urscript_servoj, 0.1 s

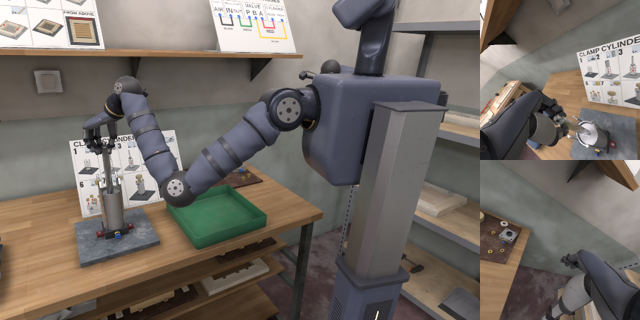R joints 84 33 -69 116 -125 102 -104, 522 -93 368, 0 0 -100, 100 -7 0, 96, tips 15 -12 123, 21 106 124, 4 106 125, -13 107 122, -28 104 102. L joints -9 50 62 106 28 -103 21, 293 704 323, 2 4 -100, -47 -88 -4, 10, tips 15 -34 124, 22 -62 126, 3 -56 124, -12 -52 122, -27 -55 109. Torso joints 809. Camera -652 519 647, 90 -24 -37, -24 -97 4
servoj([1.4715, 0.5846, -1.2130, 2.0231, -2.1752, 1.7728, -1.8163]) # right
rq_move(0) # right
set_thumb([0.015, -0.012, 0.123]) # right
set_index([0.021, 0.106, 0.124]) # right
set_middle([0.004, 0.106, 0.125]) # right
set_ring([-0.013, 0.107, 0.122]) # right
set_little([-0.028, 0.104, 0.102]) # right
servoj([-0.1653, 0.8756, 1.0871, 1.8510, 0.4897, -1.7910, 0.3685]) # left
rq_move(229) # left
set_thumb([0.015, -0.034, 0.124]) # left
set_index([0.022, -0.062, 0.126]) # left
set_middle([0.003, -0.056, 0.124]) # left
set_ring([-0.012, -0.052, 0.122]) # left
set_little([-0.027, -0.055, 0.109]) # left
set_torso([0.809])

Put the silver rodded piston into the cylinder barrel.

servoj([1.4713, 0.5886, -1.2112, 2.0258, -2.1736, 1.7722, -1.8171]) # right
servoj([-0.1928, 0.8029, 1.0684, 1.8589, 0.4601, -1.7177, 0.3681]) # left
rq_move(255) # left
set_thumb([0.018, -0.053, 0.117]) # left
set_index([0.020, -0.044, 0.120]) # left
set_middle([0.004, -0.052, 0.122]) # left
set_little([-0.028, -0.055, 0.109]) # left
